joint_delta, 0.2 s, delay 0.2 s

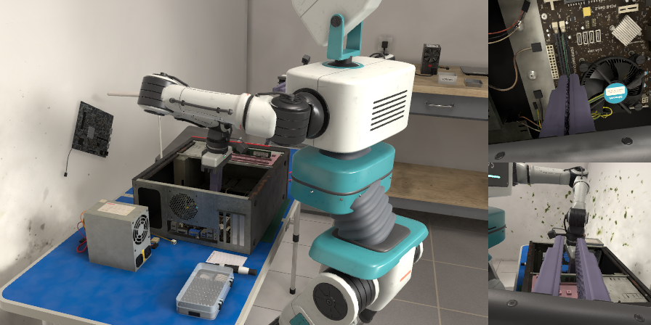R joints 89 62 -105 72 4 93 -105, 445 -224 354, -23 97 0, 97 23 0, 16. L joints 98 27 -119 108 -95 64 -75, 415 112 73, 6 2 -100, -40 92 0, 2. Torso joints 313. Base. Camera -555 1032 739, 63 -68 -38, -73 -68 1

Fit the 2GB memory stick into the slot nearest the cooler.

L495495500491506502494498 B500500500
